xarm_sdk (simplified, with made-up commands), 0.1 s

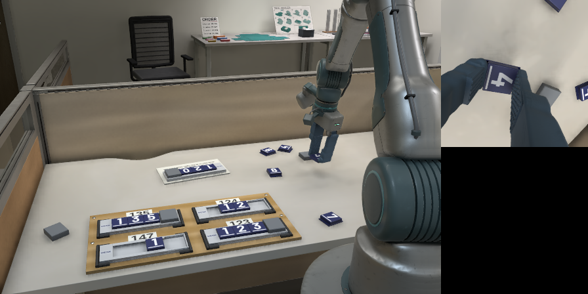R 571 -242 61, 17 0 -99, 99 1 17, 35. Base. Camera -323 473 532, 84 -38 -38, -41 -91 0
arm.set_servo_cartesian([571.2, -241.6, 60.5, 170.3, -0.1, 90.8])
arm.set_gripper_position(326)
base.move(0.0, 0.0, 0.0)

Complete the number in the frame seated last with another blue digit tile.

arm.set_servo_cartesian([551.3, -196.1, 71.2, 171.5, -0.1, 88.7])
arm.set_gripper_position(253)
base.move(0.0, -0.2, 0.0)
